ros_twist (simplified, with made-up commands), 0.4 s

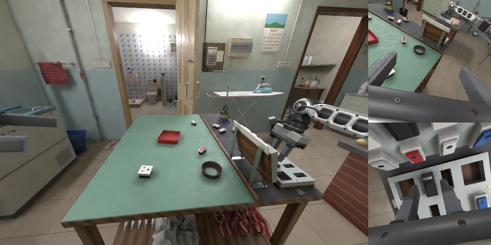R 470 -463 88, 4 25 -97, 99 -12 1, 36. L 364 202 314, 29 -92 -28, -94 -33 9, 106. Base. Camera 131 -17 409, 91 -17 -39, -18 -98 0

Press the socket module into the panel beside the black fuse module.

right_twist: {linear: {x: 0.092, y: 0.047, z: 0.234}, angular: {x: 0.12, y: -0.04, z: -0.95}}
right_gripper: {position: 0.052}
left_twist: {linear: {x: 0.145, y: -0.103, z: -0.181}, angular: {x: 0.61, y: 0.06, z: -0.49}}
left_gripper: {position: 0.097}
cmd_vel: {linear: {x: 0.000, y: 0.000}, angular: {z: 0.000}}
